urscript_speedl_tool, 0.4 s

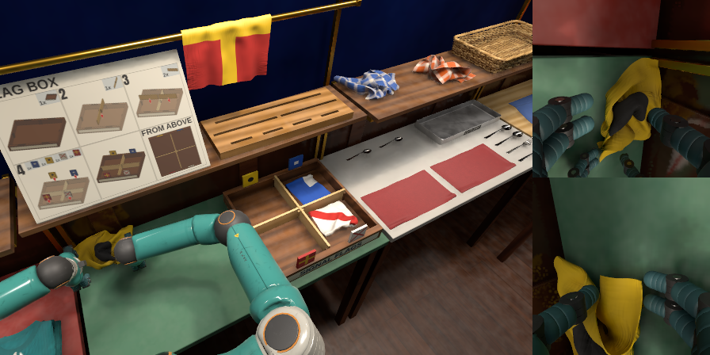R -420 982 611, -28 82 50, 39 57 -73, 40, tips 0 -29 145, 12 28 147, -12 28 146. L -531 894 503, -27 81 51, -38 -58 72, 50, tips 0 34 145, 12 -33 147, -12 -33 147. Base. Camera 1795, 1 71 70, 100 -2 0

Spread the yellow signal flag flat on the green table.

speedl(in_tool([0.001, -0.006, 0.004, 0.00, 0.00, 0.00]), a=5) # right
rq_move(177) # right
set_thumb([0.000, 0.005, 0.000]) # right
set_index([0.000, -0.006, 0.000]) # right
set_middle([0.000, -0.005, 0.000]) # right
speedl(in_tool([0.000, 0.000, 0.000, 0.00, 0.00, 0.00]), a=5) # left
rq_move(154) # left
set_thumb([0.000, 0.000, 0.000]) # left
set_index([0.000, 0.000, 0.000]) # left
set_middle([0.000, 0.000, 0.000]) # left
set_base([0.000, 0.000, 0.000])
